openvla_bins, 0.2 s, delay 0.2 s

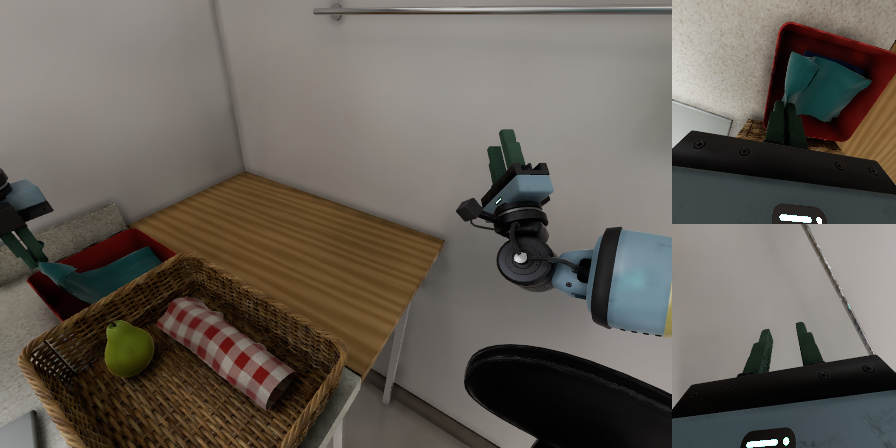R 279 -133 505, 2 -92 40, -2 -40 -92, 33. L -511 58 506, 1 81 59, 56 -49 67, 3. Base. Head 10 35. Camera 1394, 0 -82 -57

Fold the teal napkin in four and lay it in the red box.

128 128 128 128 128 128 76 134 128 137 128 128 128 2 128 128 128 128 128
